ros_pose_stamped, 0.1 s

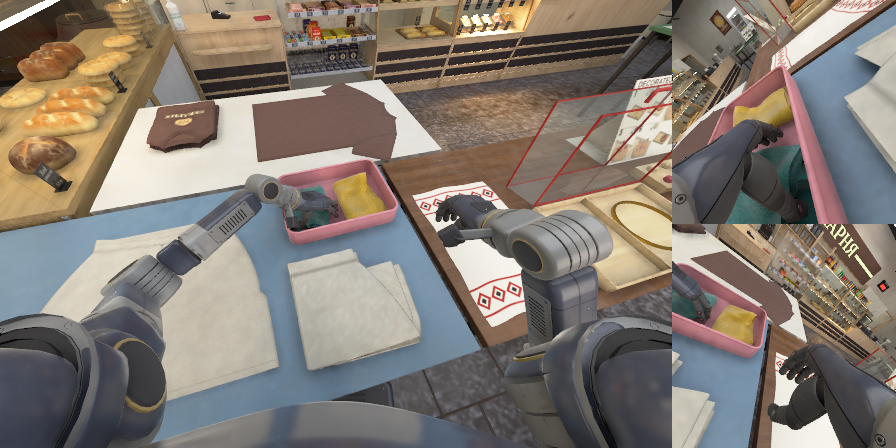R 387 -243 198, 17 0 -99, 99 0 17, 45, tips 15 17 125, 21 77 125, 4 77 125, -12 77 121, -28 80 109. L 536 53 25, 3 -7 -100, -46 89 -8, 96, tips 16 9 122, 21 -106 124, 4 -107 125, -12 -107 121, -28 -103 103. Base. Head 0 54. Camera 106 0 613, 58 0 -81, 0 -100 0
right_pose: {position: {x: 0.3871, y: -0.2433, z: 0.1984}, orientation: {x: 0.705, y: 0.704, z: 0.060, w: 0.060}}
right_gripper: {position: 0.0452}
right_thumb: {thumb_x: 0.0150, thumb_y: 0.0166, thumb_z: 0.1246}
right_index: {index_x: 0.0211, index_y: 0.0765, index_z: 0.1252}
right_middle: {middle_x: 0.0037, middle_y: 0.0770, middle_z: 0.1252}
right_ring: {ring_x: -0.0121, ring_y: 0.0772, ring_z: 0.1214}
right_little: {little_x: -0.0278, little_y: 0.0796, little_z: 0.1093}
left_pose: {position: {x: 0.5356, y: 0.0533, z: 0.0247}, orientation: {x: -0.236, y: 0.971, z: -0.039, w: 0.007}}
left_gripper: {position: 0.0960}
left_thumb: {thumb_x: 0.0156, thumb_y: 0.0086, thumb_z: 0.1222}
left_index: {index_x: 0.0208, index_y: -0.1063, index_z: 0.1238}
left_middle: {middle_x: 0.0038, middle_y: -0.1065, middle_z: 0.1248}
left_ring: {ring_x: -0.0125, ring_y: -0.1074, ring_z: 0.1212}
left_little: {little_x: -0.0275, little_y: -0.1030, little_z: 0.1030}
base: {forward: 0.0000, left: 0.0000, turn_left: 0.000}
head: {pan: 0.001, tilt: 0.948}

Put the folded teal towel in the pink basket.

right_pose: {position: {x: 0.3873, y: -0.2433, z: 0.1983}, orientation: {x: 0.705, y: 0.704, z: 0.060, w: 0.060}}
right_thumb: {thumb_x: 0.0148, thumb_y: 0.0169, thumb_z: 0.1246}
right_index: {index_x: 0.0211, index_y: 0.0764, index_z: 0.1252}
right_middle: {middle_x: 0.0037, middle_y: 0.0771, middle_z: 0.1252}
right_little: {little_x: -0.0272, little_y: 0.0798, little_z: 0.1092}
left_pose: {position: {x: 0.5357, y: 0.0530, z: 0.0320}, orientation: {x: -0.236, y: 0.971, z: -0.040, w: 0.008}}
left_thumb: {thumb_x: 0.0149, thumb_y: 0.0084, thumb_z: 0.1222}
left_index: {index_x: 0.0208, index_y: -0.1061, index_z: 0.1239}
left_middle: {middle_x: 0.0038, middle_y: -0.1065, middle_z: 0.1246}
left_ring: {ring_x: -0.0126, ring_y: -0.1073, ring_z: 0.1212}
left_little: {little_x: -0.0279, little_y: -0.1042, little_z: 0.1020}
